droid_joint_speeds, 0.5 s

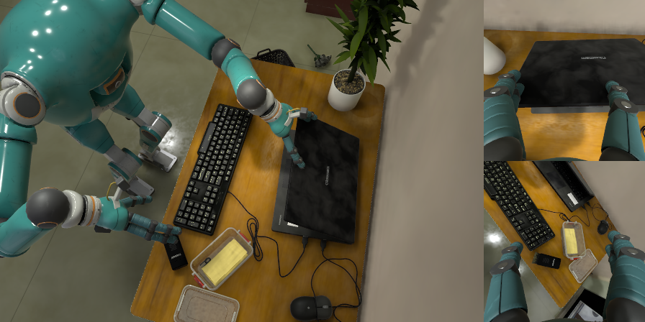R joints 67 72 9 110 -92 89 -129, 567 -274 232, 52 49 -70, 85 -29 43, 126, tips 0 -75 146, 12 74 147, -12 74 147. L joints 99 25 -25 74 12 -102 139, 745 127 135, 61 24 -76, 31 -95 -5, 126, tips 0 75 146, 12 -74 147, -12 -73 147. Torso joints 308. Camera 865 -372 1037, -24 35 -91, 85 53 -2

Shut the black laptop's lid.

[0.47, -0.14, -0.70, -0.37, -0.36, 0.06, -0.53, 0.00, 0.000, 0.000, 0.000, 0.000, 0.000, 0.000, 0.000, 0.000, 0.000, -0.19, -0.07, 0.02, -0.05, 0.13, 0.01, 0.06, 0.00, 0.000, 0.000, 0.000, 0.000, 0.000, 0.000, 0.000, 0.000, 0.000, -0.001]
